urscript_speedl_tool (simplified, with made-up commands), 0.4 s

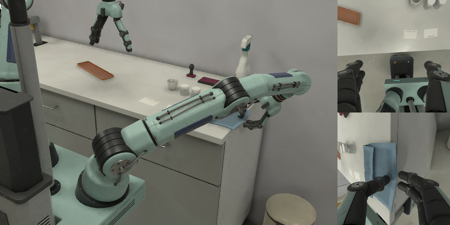R 340 756 1395, -54 77 35, 64 64 -42, 19, tips 0 -21 175, 15 21 177, -15 21 177. L -233 481 1532, 0 100 0, 86 0 -51, 152, tips 0 92 177, 15 -91 178, -15 -91 178. Camera 766, 1 46 89, 100 -2 0

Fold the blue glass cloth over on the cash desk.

right: speedl(in_tool([0.002, -0.013, -0.001, 0.00, 0.00, 0.00]), a=5)
right: rq_move(239)
right: set_thumb([0.000, 0.014, 0.000])
right: set_index([0.000, -0.013, 0.000])
right: set_middle([0.000, -0.013, 0.002])
left: speedl(in_tool([0.000, 0.000, 0.000, 0.00, 0.00, 0.00]), a=5)
left: rq_move(0)
left: set_thumb([0.000, 0.000, 0.000])
left: set_index([0.000, 0.000, 0.000])
left: set_middle([0.000, 0.000, 0.000])
